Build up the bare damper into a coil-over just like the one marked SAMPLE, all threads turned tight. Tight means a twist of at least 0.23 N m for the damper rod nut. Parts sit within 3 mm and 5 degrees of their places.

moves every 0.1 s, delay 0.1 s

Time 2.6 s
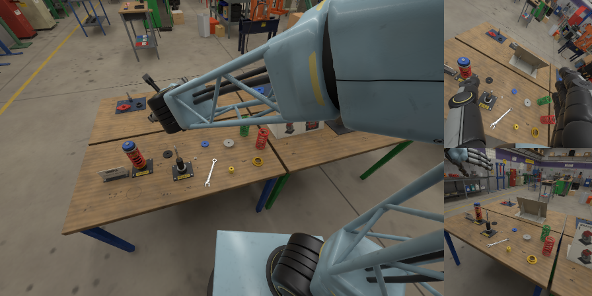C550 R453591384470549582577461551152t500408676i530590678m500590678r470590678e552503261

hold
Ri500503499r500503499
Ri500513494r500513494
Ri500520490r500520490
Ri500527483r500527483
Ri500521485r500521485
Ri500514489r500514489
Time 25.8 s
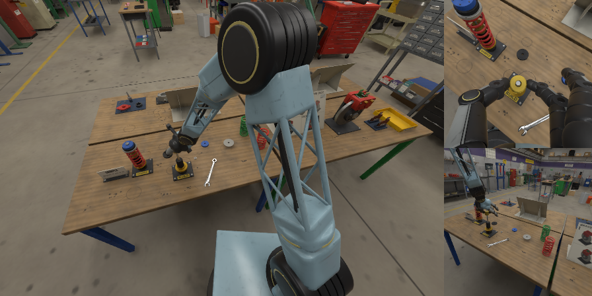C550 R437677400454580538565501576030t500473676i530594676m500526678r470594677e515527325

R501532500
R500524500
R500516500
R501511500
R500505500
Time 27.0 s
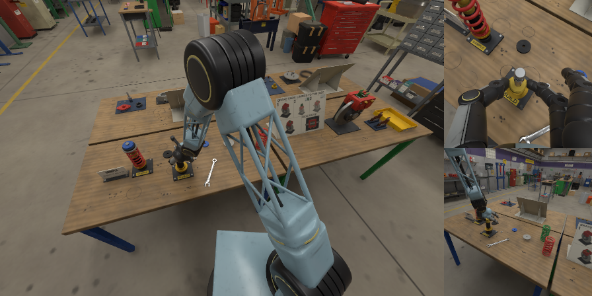C550 R437694400455580538565500576031t500471676i530594676m500526678r470594677e502537329

R513496494t500500499m500501500
R526494491500501500500t500499500
R540491492500505500500t500497500i500504498m500503500r500504498e510485487
R549491496500508500500t500494500i500512494m500506500r500513494
R553491501501510501500t500491500i500516491m500509500r500517491
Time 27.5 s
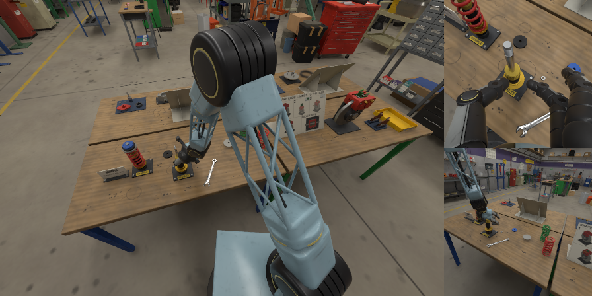C550 R447692397456580540567500574035t500470676i530595676m500528678r470595676e505533326

R556492506501510501500t500489500i500520488m500511500r500516490
R555492510501510500500t500488500i500513491m500512500r500516488e518490496
R554493513501511500500t500488500i500509494m500512500r500513490e517492497
R553494513500511500500t500488500i500507495m500511500r500509493e517494500
R554494515500510500500t500488500m500511500r500505496e518495502
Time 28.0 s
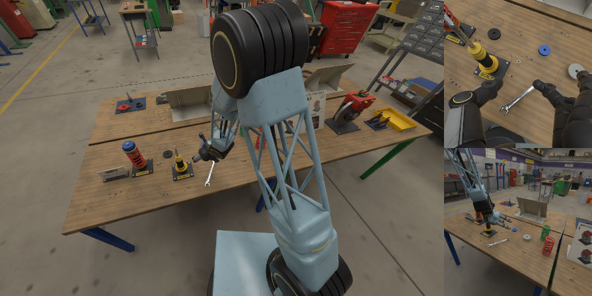C550 R476687401463579549580500560065t500455676i530617662m500543678r470619661e515527323

R554494517501510500500t500488500i500505496m500511500
R552495517501510500500t500490500m500510500
R552496518501511500500t500493500
R552497519501511500500
R552497520501510500500e517501508
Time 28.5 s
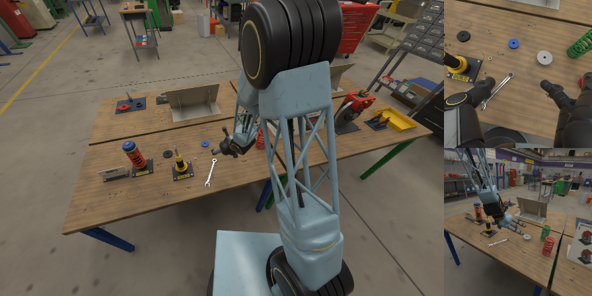C550 R505685410472578556590500544095t500440676i530624657m500559679r470625657e525524325

R552497521501510500500e516502508
R551497522501511500500e516503509
R551498522501511500500e516504510
R551499523501510500500e515505512
R550500523501510500500
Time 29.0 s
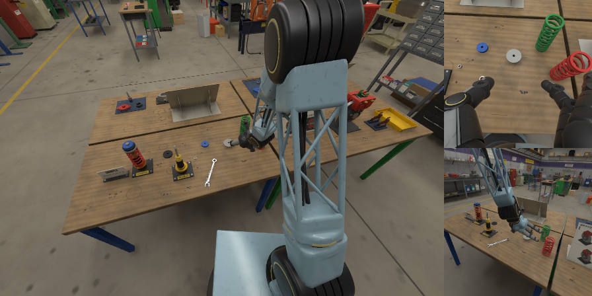C550 R533683421483577561596500526098t500439676i530624657m500560678r470625657e535525330

R550500525501511500500
R549502525501511500500
R546504526502510499500
R541505525502509499500e507513517
R531507520501507500500e504513516
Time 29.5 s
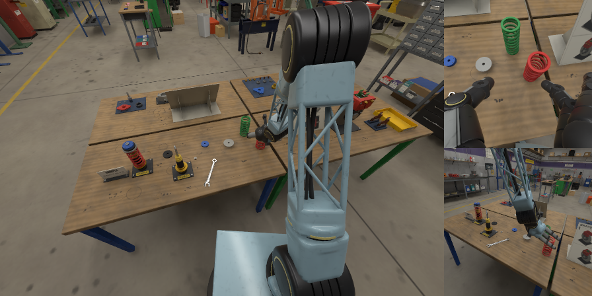C550 R559684435494576565600501508098t500439676i530624657m500560678r470625657e545530338

R522507515501505500500e501511513
R513507511500503499500
R507506508
R503505505
R501503503
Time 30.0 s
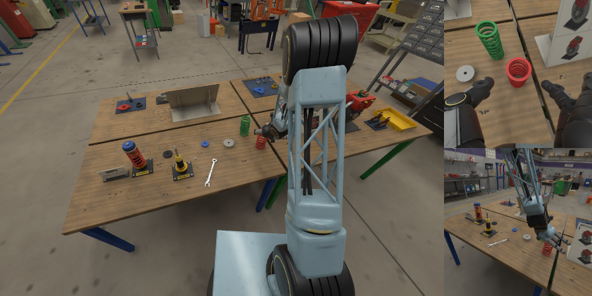C550 R570688443500576565600500500098t500439676i530624657m500560678r470625657e548535344

R500501502
hold
R500500500
hold
R500502501t500502500m500499500
R499509506t500504500m500498500
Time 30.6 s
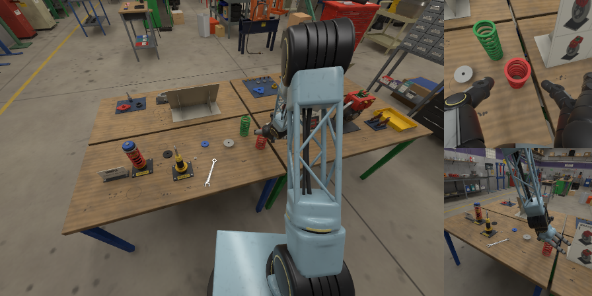C550 R571689444500576565600500500098t500439676i530624657m500560678r470625657e547536345

R499516512t500510500i500496503m500488500r500497502
R499523516t500501500i500501500m500498500r500500499
R500524517t500504500i500500501m500493499r500499500
R500522514t500496500i500502498m500504500r500502498
R500518512t500497500m500504500
